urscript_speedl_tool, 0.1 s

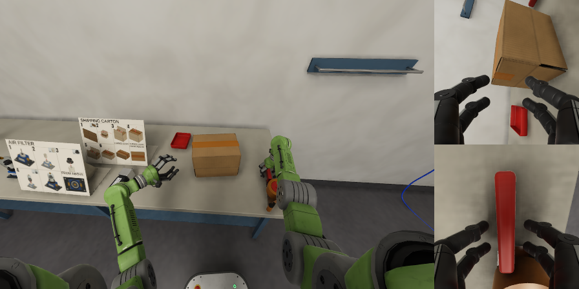R 315 747 513, 0 100 0, 100 0 -5, 49, tips 18 -33 146, 18 33 146, -18 33 146, -18 -33 146. L -223 585 459, 67 18 72, 2 97 -26, 50, tips 18 33 147, 18 -32 146, -18 -33 146, -18 33 146. Base. Head -3 44. Camera 774, 0 70 72, 100 0 0

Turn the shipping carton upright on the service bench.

speedl(in_tool([0.001, 0.000, -0.061, 0.00, 0.00, 0.00]), a=5) # right
rq_move(155) # right
set_thumb([0.000, 0.000, 0.000]) # right
set_index([0.000, 0.000, 0.000]) # right
set_middle([0.000, 0.000, 0.000]) # right
set_ring([0.000, 0.000, 0.000]) # right
speedl(in_tool([0.000, 0.000, 0.000, 0.00, 0.00, 0.00]), a=5) # left
rq_move(154) # left
set_thumb([0.000, 0.000, 0.000]) # left
set_index([0.000, 0.000, 0.000]) # left
set_middle([0.000, 0.000, 0.000]) # left
set_ring([0.000, 0.000, 0.000]) # left
set_base([0.000, 0.000, 0.00])
set_head([0.00, 0.00])
